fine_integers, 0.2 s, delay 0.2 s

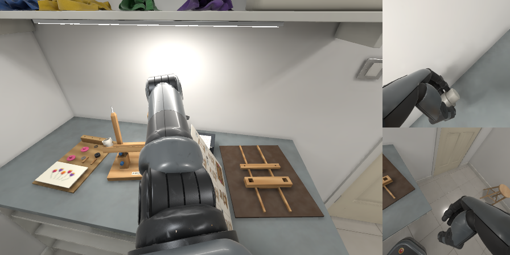R 522 59 277, -46 8 -88, 89 6 -46, 25, tips 17 26 124, 25 67 125, 6 67 125, -13 40 67. L 72 914 71, -33 8 -94, -21 -98 -1, 34, tips 17 -20 123, 26 -71 125, 6 -71 125, -14 -43 56. Base. Head 80 36. Camera 65 87 644, 14 80 -59, 99 -17 0
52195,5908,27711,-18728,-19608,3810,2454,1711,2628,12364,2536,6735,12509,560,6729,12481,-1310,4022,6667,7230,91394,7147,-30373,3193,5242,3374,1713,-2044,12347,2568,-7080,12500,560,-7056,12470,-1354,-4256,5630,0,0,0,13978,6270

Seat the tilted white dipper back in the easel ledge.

52195,5882,27715,-18726,-19607,3805,2447,1718,2609,12366,2570,6673,12463,560,6710,12483,-1331,4018,6609,7714,89961,11797,-30374,3196,5241,1894,1840,-3137,12146,2521,-6447,12369,560,-6637,12348,-1340,-4242,5660,3,0,3,13962,6271
